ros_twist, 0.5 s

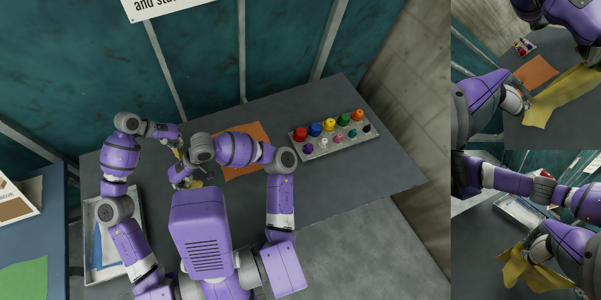R 439 31 165, 0 -1 -100, 0 100 -1, 0, tips 18 47 121, 23 60 125, 5 52 125, -10 43 55. L 609 32 170, 0 -1 -100, 1 100 -1, 0, tips 19 -45 121, 23 -59 124, 3 -46 123, -10 -43 56. Base. Camera 91 -78 989, 46 -8 -88, -30 -95 -8

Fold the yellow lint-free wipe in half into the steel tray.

right_twist: {linear: {x: -0.004, y: -0.001, z: 0.003}, angular: {x: 0.00, y: 0.00, z: 0.00}}
right_gripper: {position: 0.000}
right_thumb: {thumb_x: 0.000, thumb_y: 0.000, thumb_z: 0.000}
right_index: {index_x: 0.000, index_y: 0.000, index_z: 0.000}
right_middle: {middle_x: 0.000, middle_y: 0.000, middle_z: 0.000}
right_ring: {ring_x: 0.000, ring_y: 0.000, ring_z: 0.000}
left_twist: {linear: {x: -0.003, y: -0.001, z: 0.005}, angular: {x: 0.00, y: 0.00, z: 0.00}}
left_gripper: {position: 0.000}
left_thumb: {thumb_x: 0.000, thumb_y: 0.000, thumb_z: 0.000}
left_index: {index_x: 0.000, index_y: 0.000, index_z: 0.000}
left_middle: {middle_x: 0.000, middle_y: 0.000, middle_z: 0.000}
left_ring: {ring_x: 0.000, ring_y: 0.000, ring_z: 0.000}
cmd_vel: {linear: {x: 0.000, y: 0.000}, angular: {z: 0.000}}
